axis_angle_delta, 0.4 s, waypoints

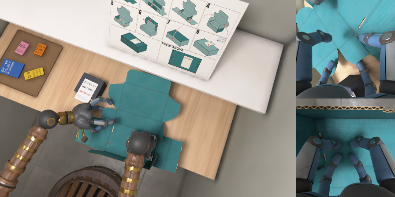R 575 -221 20, 0 -1 -100, 64 77 -1, 42, tips 0 -31 178, 31 0 178, 0 30 178, -31 0 178. L 655 -6 56, 43 -63 -64, -86 -7 -51, 100, tips 0 60 179, 60 0 179, 0 -60 179, -60 0 179. Base. Camera 573 -261 1134, 21 8 -97, 35 -94 0

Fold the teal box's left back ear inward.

right position: -0.1 0.0 -1.1; rotation: 0.96 0.01 0.27 0.2; gripper: 4.8; thumb: 0.0 -0.2 0.2; index: 0.2 0.0 0.2; middle: -0.1 0.4 0.2; ring: -0.2 0.0 0.2
left position: -4.1 -2.4 2.3; rotation: 0.03 -0.21 -0.98 11.3; gripper: 10.0; thumb: 0.0 0.0 0.0; index: 0.0 0.1 0.1; middle: 0.0 0.0 0.0; ring: 0.0 -0.1 0.0
base: 0.0 0.0 0.0
